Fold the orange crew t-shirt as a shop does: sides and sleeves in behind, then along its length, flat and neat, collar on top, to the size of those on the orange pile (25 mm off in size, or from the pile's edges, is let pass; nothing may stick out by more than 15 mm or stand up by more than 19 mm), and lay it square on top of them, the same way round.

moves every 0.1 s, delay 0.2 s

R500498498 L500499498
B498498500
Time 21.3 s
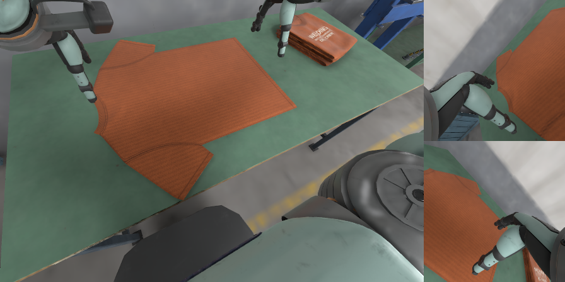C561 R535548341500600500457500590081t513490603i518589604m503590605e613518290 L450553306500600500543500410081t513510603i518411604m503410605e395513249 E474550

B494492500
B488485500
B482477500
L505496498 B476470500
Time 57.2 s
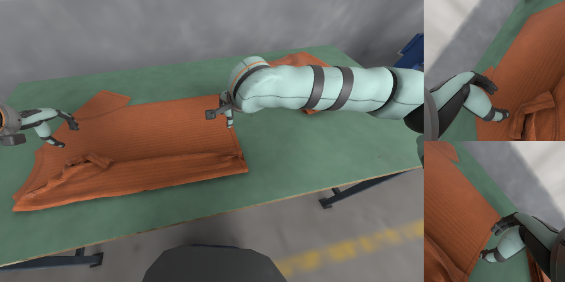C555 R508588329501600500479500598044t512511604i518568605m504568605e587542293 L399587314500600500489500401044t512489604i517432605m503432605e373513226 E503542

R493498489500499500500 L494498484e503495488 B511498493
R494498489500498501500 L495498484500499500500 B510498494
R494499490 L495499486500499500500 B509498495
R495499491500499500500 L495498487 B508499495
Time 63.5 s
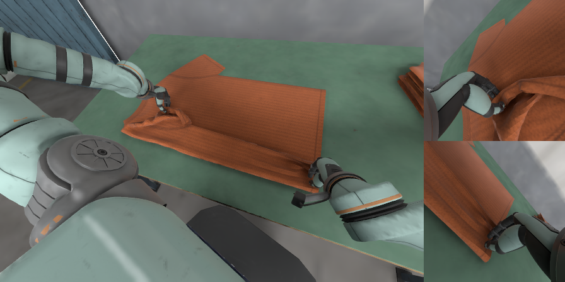C560 R550611279500600500533500594005t513530605i517548605m504548605e611556229 L440611353498599485487485402017t513474603i517445604m504442604e395513302 E538550

L501499499501500500500t500499501i500502501m500504500
Lm500503501
L500498499501500500500t500496499i500503500m500502500
Lt503476489i499516493m500508497
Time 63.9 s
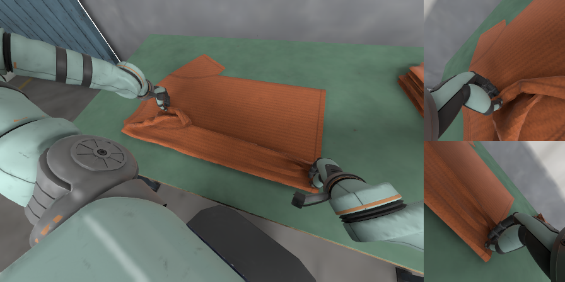C559 R550611279500600500533500594005t513530605i517548605m504548605e611556229 L440611353498599486487486402010t513470603i518448605m504446605e395513302 E538550

L500498499501500500500t505465479i499524487m500513494
Li499521489
L500499499501500500500
Lt505472482i499522489m501508497
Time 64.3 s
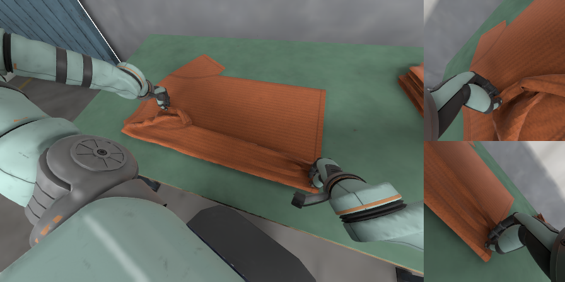C559 R550611279500600500533500594005t513530605i517548605m504548605e611556229 L440611353498599487487487402000t513464601i517452604m503452603e395513302 E538550

L500498499501500500500t505472482i498523488m501508497
L500498499502500499500t505471482
Lt505471481i498524487m501509496
Lt505471481i498525487
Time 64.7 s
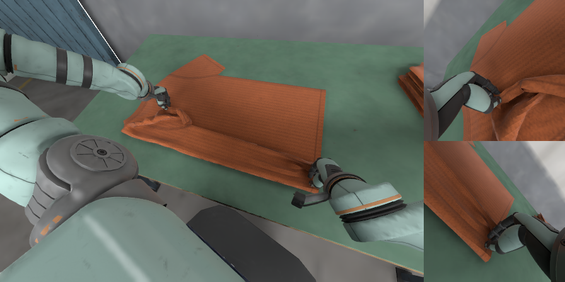C560 R550611279500600500533500594005t513530605i517548605m504548605e611556229 L440611353498599489487489402000t514462601i518451604m503453603e395513302 E538550

Lm501510496
Lt505470480m501510495
Li498526486
hold
Lm501510495
Lt505469479
hold
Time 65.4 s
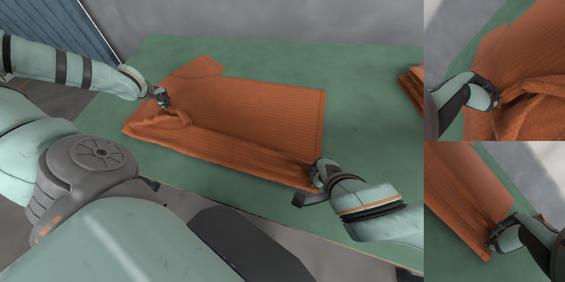C559 R550611279500600500533500594005t513530605i517548605m504548605e611556229 L440611353499599490487489401000t514462602i518451605m504454604e395513302 E538550

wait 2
L501498499m499511494
hold
R501499499
Lt505469479i498527486
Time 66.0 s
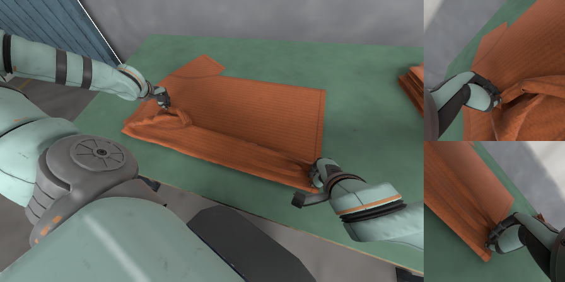C559 R550611279500600500533500594005t513530605i517548605m504548605e611556229 L440611353499599489487489401000t514462602i518451605m502455603e395513302 E538550

hold
Li498527485
Lt505468478
hold
hold
Li498528484
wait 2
L501497499500501500500
R500499500 L501494499500502501500
R501499501 L501491500500503500500
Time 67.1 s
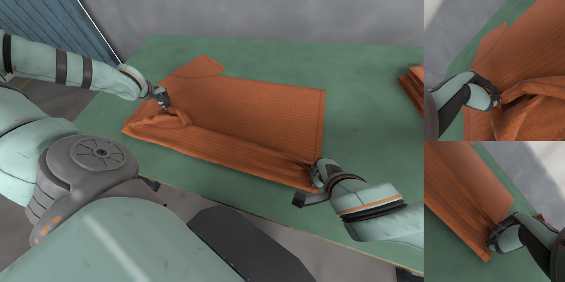C559 R550611279500600500533500594005t513530605i517548605m504548605e611556229 L440611353499599489486489402000t513462602i518452605m502456603e395513302 E538550

R501498502 L501488500500503500500
R501498503 L501486501501503500500
R502499504 L502485501501503500500
R502499505 L502486501500503500500
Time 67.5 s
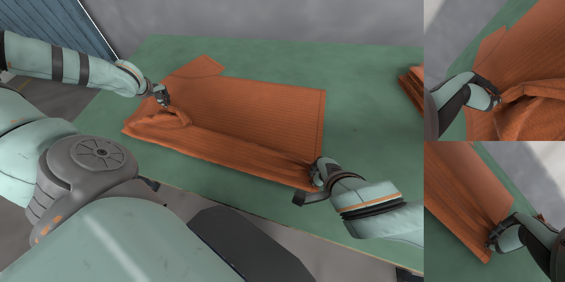C560 R550611280500600500533500594005t513530605i517548605m504548605e611556229 L441607354498599490482489402000t513462602i518452605m502456603e395511299 E538550

R503499506 L502487502500503500500
R503498507 L502490502500503500500
R503498508 L502492502500503500500e498502500
R503499508 L501495502500503500500
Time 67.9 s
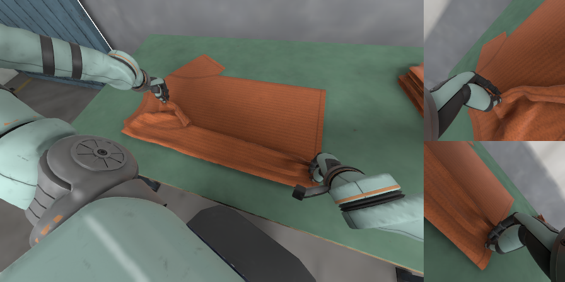C559 R551612283500600500533500594005t513530605i517548605m504548605e611556229 L441602355497599490478490403000t513462602i518452605m502456603e395509298 E538550

R503499508 L502498503499503500500
R503499509 L503500504499503500500
R503498509501500500500 L504500504499503501500
R503498509 L503500504499503501500
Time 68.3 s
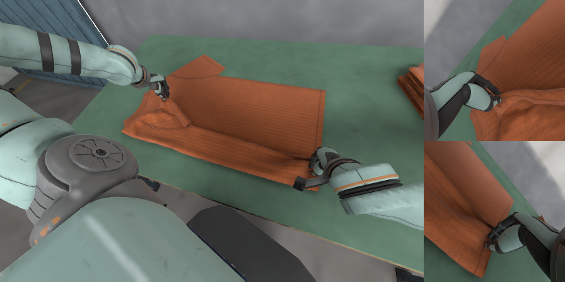C559 R553612287500600500533500594005t513530605i517548605m504548605e610556230 L442602357497599489473489404000t513461602i518452605m502456603e395510299 E538550

R503499509 L503501504499503500500
R504499509 L503501505499503500500
R504498508 L504501506
R504498508 L504501505500502500500
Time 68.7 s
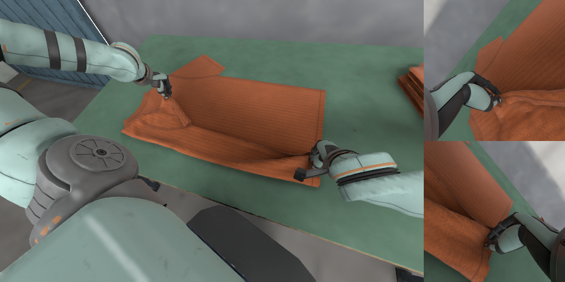C559 R554612292500600500533500594005t513530605i517548605m504548605e610556231 L444603359496599487469487406000t513461602i518452605m502456603e395512301 E538550

R503499508 L503502505499503501500
R503499508 L503501505499503501500
R503498508 L503501504499503500500
R503497508 L503500503500503500500
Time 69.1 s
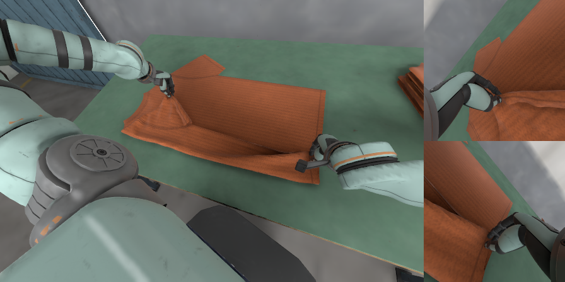C559 R556612297500600500533500594005t513530605i517548605m504548605e609556232 L445604363494599486465485408000t513461602i518452605m502456603e396515304 E538550

R503495508 L502500502500503500500
R503494507 L502500501499503500500
R502494505 L501499501499503501500
R502496502
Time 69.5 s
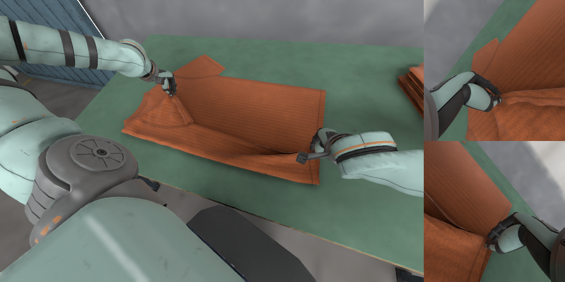C559 R557611300500600500533500594005t513530605i517548605m504548605e609555233 L446605364493599485461484409000t513461602i518452605m502456603e396517306 E538550

hold
R500498499
hold
hold
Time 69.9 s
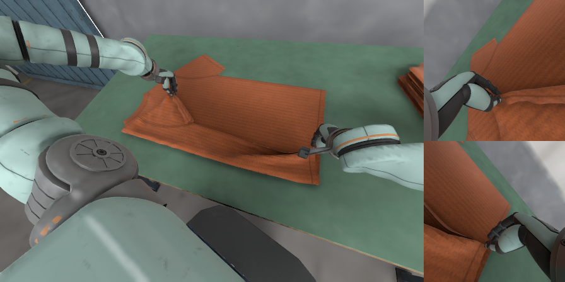C559 R558610302500600500533500594005t513530605i517548605m504548605e609555233 L446605364492599485460483410000t513461602i518452605m502456603e396517306 E538550

R499498498 L500500499
R498498496 L501502500
R497497495 L501504500
R496496494 L501505501
R495496493 L501506501500501499500
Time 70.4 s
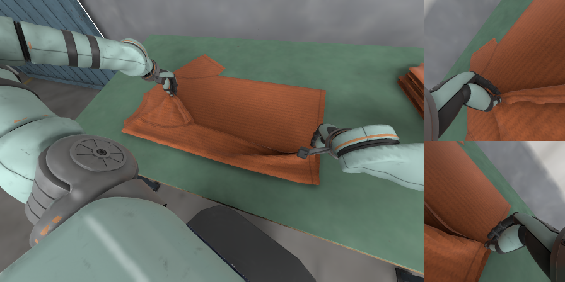C559 R557610301500600500533500594005t513530605i517548605m504548605e609554233 L447606365492599485460483410000t513461602i518452605m502456603e396518307 E538550

R495496493 L502506501
R496497494 L502504501500500500500
R496498495 L501502500
R497499496
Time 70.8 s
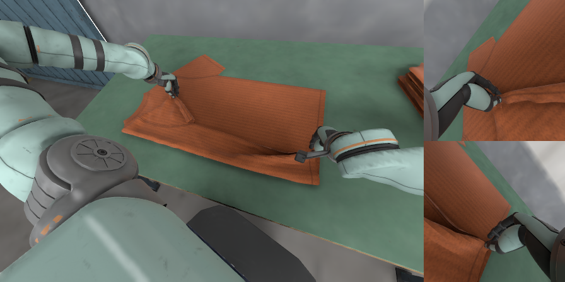C559 R555608298500600501533500594005t513530605i517548605m504548605e609554234 L447610366493598484459483410000t513461602i518452605m502456603e397520309 E538550

R498500496 Lt505469479i498527485
R498501497 L500498499t503476487i498522490m502507497
R498503498 Lt501494497i499509496m502500500
R498504498 L501498500501500499500t500509502i500499500m501494502
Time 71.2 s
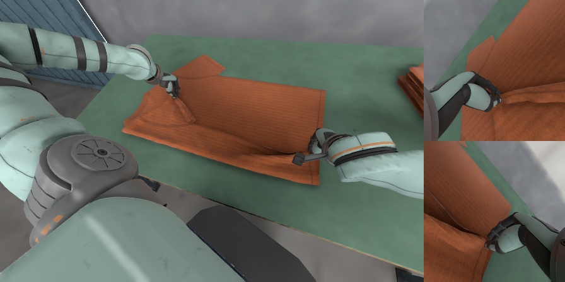C559 R554609297500600500533500594005t513530605i517548605m504548605e608554234 L447610366493598484459483410000t513461602i518451605m502456603e397520309 E538550

R498504497 Lt499509502m501495501
R499504498 L500498500501500500500t499515502i499494499m501491501
R499503498 L500498500501500500500t499509502i500497500m501496501
R499502498500501500500 L501497500t500509500i500493500m500493500
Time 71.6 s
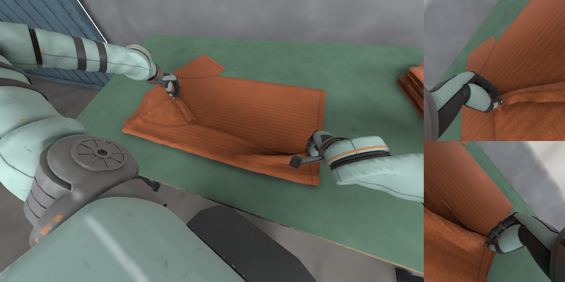C559 R553611297500600500533500594005t513530605i517548605m504548605e608556234 L447610366493599485459484410008t513470604i518450605m503450605e397520309 E538550

R499501498 L501497500501500499500t500502500i500498500m500498500
Lt500505500i500493500m500494500
L500497499501500500500t500501500i500498500m500498500
L500495499502498500500t500506500i500494500m500494500
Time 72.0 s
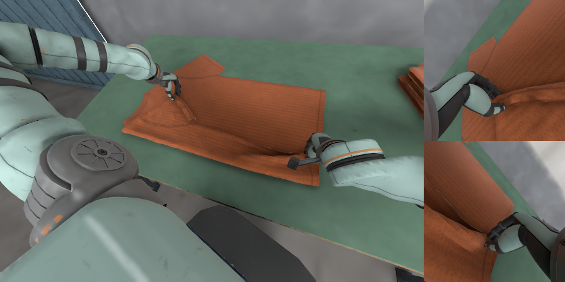C559 R552612297500600500534500594005t513530605i517548605m504548605e607557234 L448610367494599486459485410020t512477604i518445605m503444605e397520309 E538550

Rt500499500i500501500m500502500 L500492498503495499500t500502500i500498500m500498500
R500497499 L500489498503494499500t500506500i500494500m500494500
R500494499t500498500i500502500m500503500 L500487498503494499500t500502500i500498500m500499500
R500491499t500498500 L501486498503494499500t500506500i500494500m500494500
